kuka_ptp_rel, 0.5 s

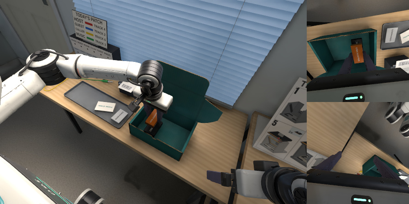R joints 42 69 -14 122 86 -104 15, 417 -337 159, 31 14 -94, -43 90 0, 128. L joints 94 7 -88 78 -96 90 -110, 521 -16 97, 18 0 -98, 1 100 0, 39. Torso joints 203. Base. Camera 180 -182 634, 58 29 -76, 50 -86 4

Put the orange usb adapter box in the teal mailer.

L: PTP_REL {A1 -4.56, A2 0.15, A3 -3.26, A4 0.56, A5 -3.72, A6 -4.58, A7 1.03}
L: GRIP(36.6)
